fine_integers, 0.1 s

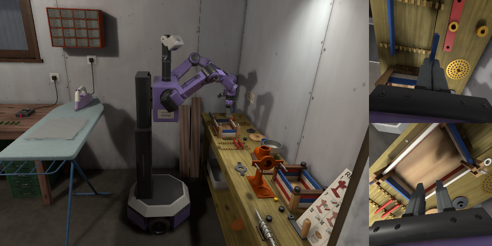R 517 5 140, 1 0 -100, 46 89 1, 24. L 578 245 152, 0 0 -100, 100 -1 0, 6. Base. Camera 11 -1675 760, 10 92 -38, 100 -9 4
51704,516,13971,7457,30448,81,2433,57761,24547,15185,-22320,-22053,-30,633,0,0,0

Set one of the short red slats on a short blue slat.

52672,-6170,13936,10967,29456,-22,2432,57364,17215,15170,-22351,-22068,23,32,0,0,-1
